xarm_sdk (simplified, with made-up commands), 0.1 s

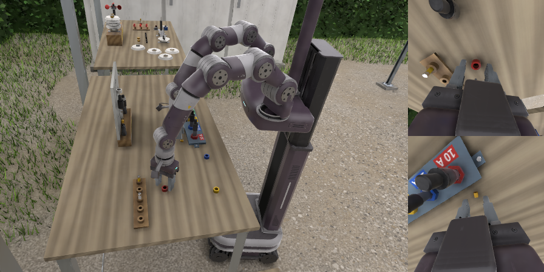R 431 60 45, -12 2 -99, 15 99 0, 34. L 470 375 30, 0 0 -100, -90 43 0, 46. Base. Camera 386 1118 815, -5 -81 -59, -100 1 8
right.set_servo_cartesian([431.4, 59.7, 44.7, -179.9, -7.2, 171.2])
right.set_gripper_position(304)
left.set_servo_cartesian([470.2, 374.7, 30.2, -179.7, 0.0, -115.6])
left.set_gripper_position(412)
base.move(0.0, 0.0, 0.0)

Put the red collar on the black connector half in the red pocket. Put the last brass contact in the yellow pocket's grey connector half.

right.set_servo_cartesian([429.9, 59.2, 23.7, -179.8, -7.2, 169.2])
left.set_servo_cartesian([469.6, 374.7, 14.8, -179.7, 0.0, -115.6])
base.move(0.1, 0.0, 0.0)
